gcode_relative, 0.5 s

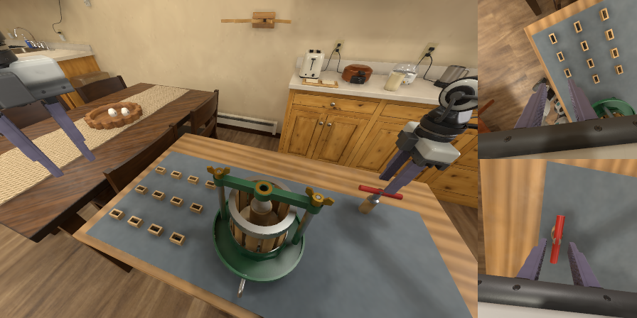R 484 -424 154, 0 0 -100, -95 30 0, 42. L 380 330 313, 0 0 -100, 84 -55 0, 42. Base. Head 2 41. Camera 154 3 526, 75 2 -66, 3 -100 0

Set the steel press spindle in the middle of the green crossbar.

T1 G91 G1 X0.2 Y-0.7 Z-42.7 A0.0 B0.0 C-0.5 S42.3
